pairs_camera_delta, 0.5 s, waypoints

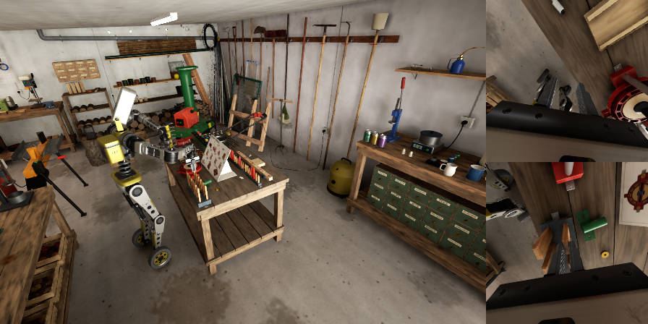R -400 65 1903, 5 87 48, 87 -28 40, 11. L -736 -103 2257, 4 88 48, 95 11 -28, 38. Base. Camera 1878, -5 -87 -48

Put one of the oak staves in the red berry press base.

R: position x=-21 y=-64 z=-10 rotation rx=+0.5 ry=+5.7 rz=+3.7 grip=-10
